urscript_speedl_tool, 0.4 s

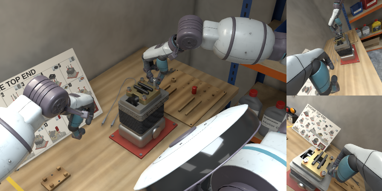R 34 740 969, 0 100 0, -81 0 58, 0, tips 21 46 152, 24 70 154, 9 56 79. L -194 739 718, -1 100 0, -27 0 -96, 12, tips 24 -35 134, 26 -81 136, 9 -54 93. Base. Camera 1786, -1 65 76, 100 1 0

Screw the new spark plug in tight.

speedl(in_tool([0.001, -0.001, -0.001, 0.00, 0.00, 0.10]), a=5) # right
rq_move(255) # right
set_thumb([0.000, 0.000, 0.000]) # right
set_index([0.000, 0.000, 0.000]) # right
set_middle([0.000, 0.000, 0.000]) # right
speedl(in_tool([0.000, 0.000, 0.000, 0.00, 0.00, 0.00]), a=5) # left
rq_move(229) # left
set_thumb([0.000, 0.000, 0.000]) # left
set_index([0.000, 0.000, 0.000]) # left
set_middle([0.000, 0.000, 0.000]) # left
set_base([0.000, 0.000, 0.000])
